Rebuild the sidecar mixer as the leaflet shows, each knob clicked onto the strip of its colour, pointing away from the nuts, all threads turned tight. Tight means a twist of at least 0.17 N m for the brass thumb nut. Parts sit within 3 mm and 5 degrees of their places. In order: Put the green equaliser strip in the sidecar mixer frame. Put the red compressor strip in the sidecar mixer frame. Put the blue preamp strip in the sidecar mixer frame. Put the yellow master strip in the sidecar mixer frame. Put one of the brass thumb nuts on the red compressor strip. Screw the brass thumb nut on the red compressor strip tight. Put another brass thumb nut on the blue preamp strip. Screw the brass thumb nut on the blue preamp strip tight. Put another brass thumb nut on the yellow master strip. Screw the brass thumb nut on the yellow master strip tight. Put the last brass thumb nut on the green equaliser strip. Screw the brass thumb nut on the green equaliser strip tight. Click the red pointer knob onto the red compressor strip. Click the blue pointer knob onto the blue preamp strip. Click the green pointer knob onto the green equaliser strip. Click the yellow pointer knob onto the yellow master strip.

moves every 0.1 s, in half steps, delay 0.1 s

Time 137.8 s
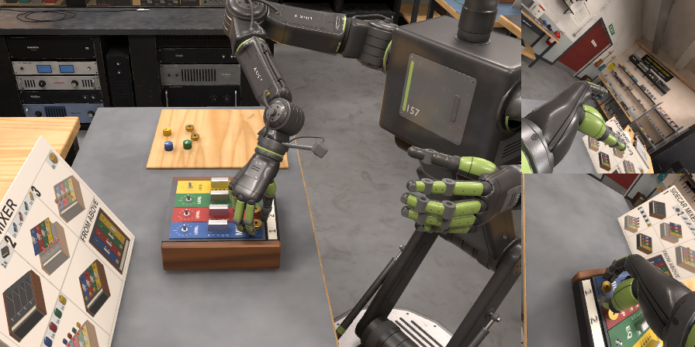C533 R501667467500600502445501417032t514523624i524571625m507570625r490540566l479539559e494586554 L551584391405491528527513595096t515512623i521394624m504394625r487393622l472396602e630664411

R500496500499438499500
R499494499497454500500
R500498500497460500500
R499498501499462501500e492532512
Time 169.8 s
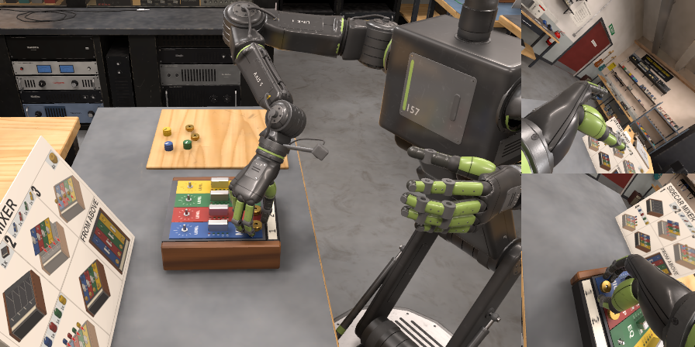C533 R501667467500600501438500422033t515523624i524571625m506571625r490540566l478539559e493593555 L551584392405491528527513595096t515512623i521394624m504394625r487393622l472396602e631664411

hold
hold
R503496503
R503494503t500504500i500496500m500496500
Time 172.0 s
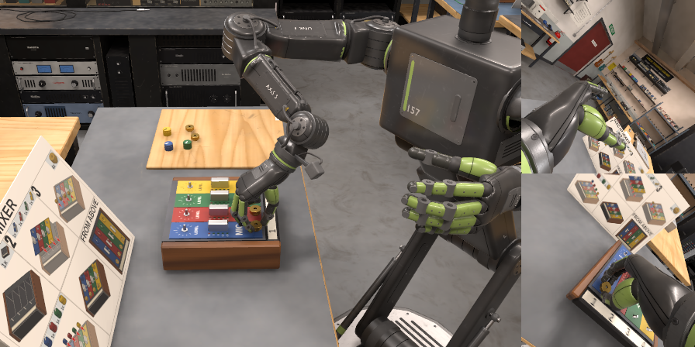C533 R501667466501600499401500488015t511532623i525560625m506564625r491540558l479540553e495596535 L551584391404491528527513595096t515512623i521394624m504394625r487393622l472396602e631664411

R498498504503540500500t510526490l500501499e509506462
Rt512526490r499501499l500501499
R500498506500504500500
hold
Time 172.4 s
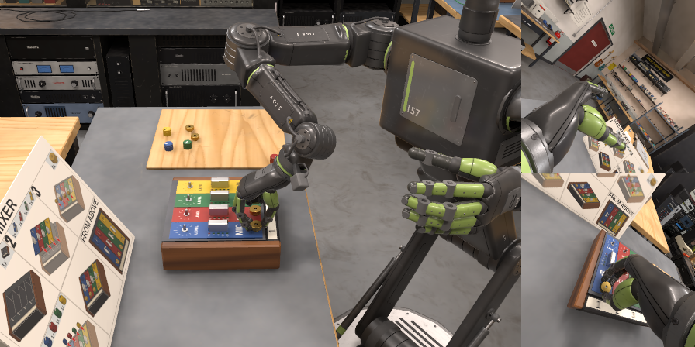C533 R501667466500600501401500512015t510532623i524561625m505561625r490541557l479541552e496597530 L551585391405491528527513595096t515512623i521394624m504394625r487393622l472396602e631664411

R500498500t512526490i497486495m501490496r500502499l500501499
R500498500500498500500t509520493i498489496m501493497r500501499
R500498500500492500500t503507498i499496499m500498499r500499500l500499500
R500498500499480501500t500499500i500501500m499501500r500499501l500499501
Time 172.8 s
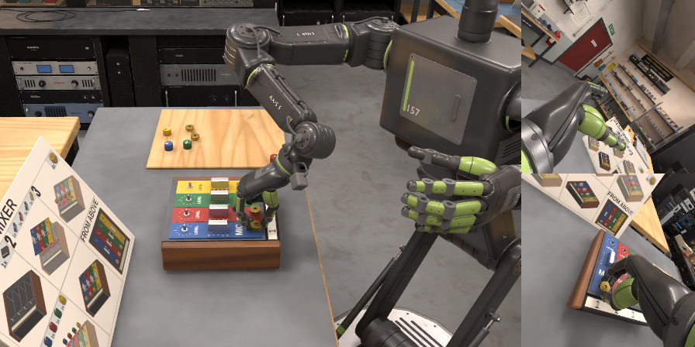C533 R501667467500600501401500512015t511531624i524562625m506560625r490542556l478542551e495597531 L551584391405491528527513595096t515512623i521394624m504394625r487393622l472396602e631664411

R500498500497452500500t500497500i500503500m499503500
R501498501499426499500t500496500i500505500m499505500e490484563
R503498503499414499500t502493500i500508500m500509500r500500503l500500501
R503498503499410499500t503494500i500506500m501508500r500499504l501498505e494486580
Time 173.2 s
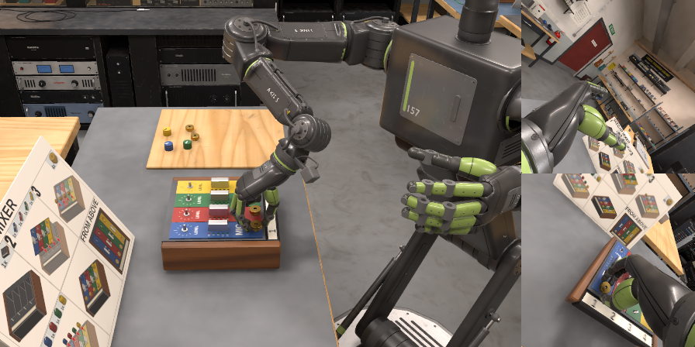C533 R501667466500600500403500478022t511528624i524565625m505564625r490541557l478541552e494595539 L551584391405491528527513595096t515512623i521394624m504394625r487393622l472396602e631664411

R503498503499410499500t503497501m501504501
R503498503499410499500r500499506l501499502
R503500503499410499500t501501500m501500500l500500502e506484557
R503498503499414499500r500501503e508464530
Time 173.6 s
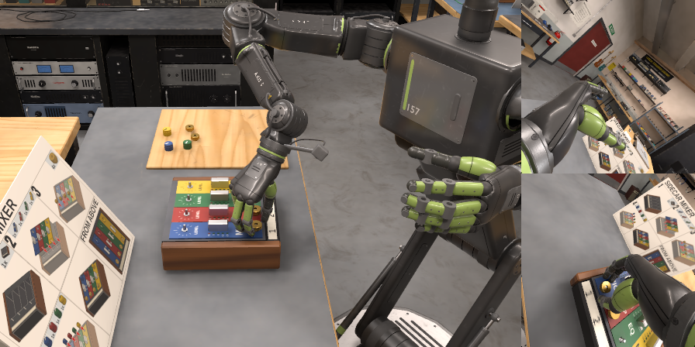C533 R501667467500600501438501421034t514522624i524571625m506571625r490540562l479539556e493593555 L551584391405491528527514595096t515512623i521394624m504394625r487393622l472396602e631664412

R501496501497432500500t501500500r500500502l501499502
R499494499496456498500r500500501l501500502
R500496500499478499500
R501498501
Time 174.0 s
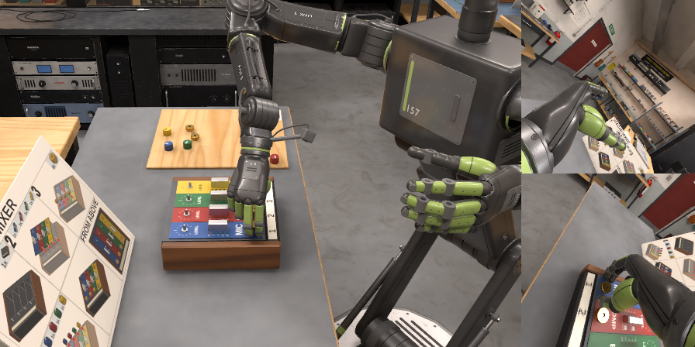C533 R501667467500600501485501401033t515523624i524571625m507571625r490540566l479539558e495587559 L551584391405491528527513595096t515512623i521394624m504394625r487393622l472396602e631664411

Rl500500501
hold
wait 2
Rt500505500i500495500m500496500
hold
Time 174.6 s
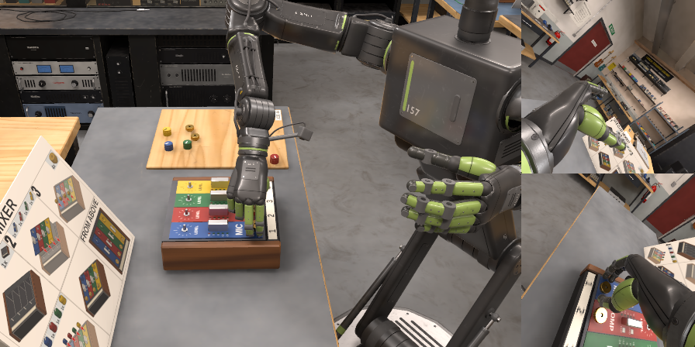C533 R501667467500600501488501401033t515523624i524571625m507571625r490540566l479539560e495586559 L551584391405491528527513595096t515512623i521394624m504394625r487393622l472396602e631664411

Rt500505500i500494500m500496500
Rt500505500i500494500m500496500
Rt500504500i500494500m500496500
Rt500504500i499494500m500496500
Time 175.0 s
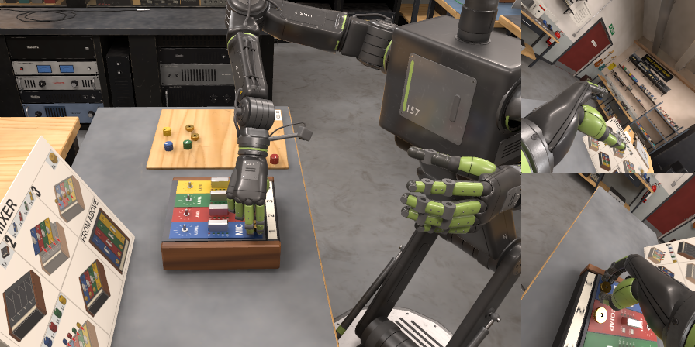C533 R501667467500600501488501401021t515529625i524563626m507566625r490540566l479539560e495586559 L551584391405491528527513595096t515512623i521394624m504394625r487393622l472396602e631664411

Rt500505499i499497499m500498499
R501498501t501515495i498493497m499494497r500500498l500500498
Rt503526490i498488495m499489495r500500497
Rt503528489i498486495m499488495l501500497
R501496501500504500500i498485495m500488495r500500497l501501497
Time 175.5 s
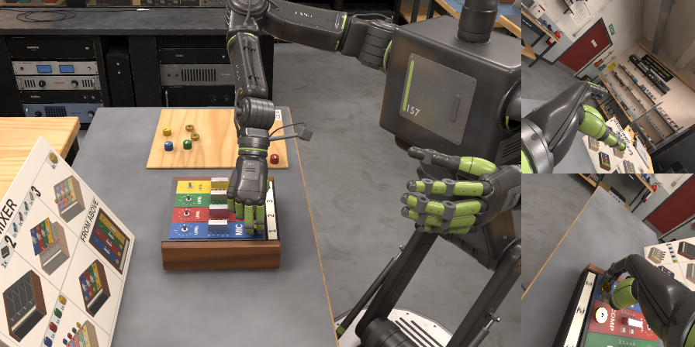C533 R501667467500600501488501401016t515532624i524562625m506563624r490540563l479539557e495586559 L551584391405491528527513595096t515512623i521394624m504394625r487393622l472396602e631664411

R501498501500528500500r500500497e495532510
R501498501500554500500m500488495r500500497l500500498
R500496503499568501500i497487495r500500497l500500498
R499496501500570503500
